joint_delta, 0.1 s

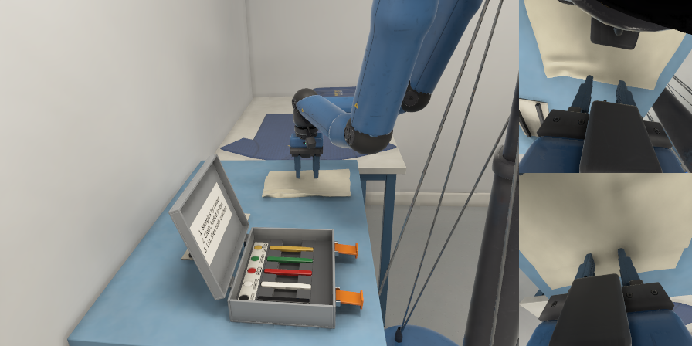R joints -11 12 74 0 -86 -108, 495 -133 14, 0 0 -100, 87 49 0, 45. L joints -35 12 84 0 -96 -28, 431 -30 71, 0 0 -100, -89 -46 0, 45. Torso joints 821. Base. Camera -148 932 579, 57 -72 -41, -80 -60 -7

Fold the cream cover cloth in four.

R501500493501507496500 L501502497500500499500 B500500500
